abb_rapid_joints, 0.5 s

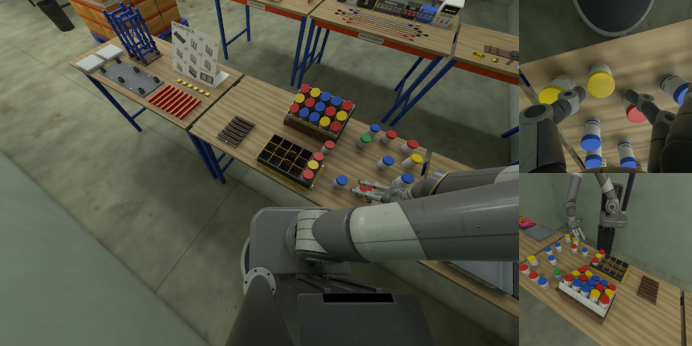R joints 100 28 33 131 -33 33 -97, 204 -362 119, 4 4 -100, 76 65 6, 62, tips 0 -44 175, 30 125 157, 0 42 178, -30 125 157. Torso joints 870. Base. Camera 2 156 858, 45 0 -89, 0 -100 0
MoveAbsJ [100.4,27.6,33.0,131.2,-33.3,33.1,-97.3], vmax, fine, tool0;
g_MoveTo 62.2;
Set_thumb [0.0,-43.9,175.4];
Set_index [30.3,124.5,157.2];
Set_middle [0.0,41.6,177.7];
Set_ring [-30.3,124.5,157.1];
Set_torso [869.6];
Set_base [0.0,0.0,0.0];

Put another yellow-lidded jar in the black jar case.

MoveAbsJ [99.6,27.8,31.5,130.6,-33.3,33.4,-99.6], vmax, fine, tool0;
g_MoveTo 63.0;
Set_thumb [0.0,-44.3,175.4];
Set_index [30.3,123.9,157.5];
Set_middle [0.0,42.5,177.8];
Set_ring [-30.3,123.8,157.1];
Set_torso [868.6];
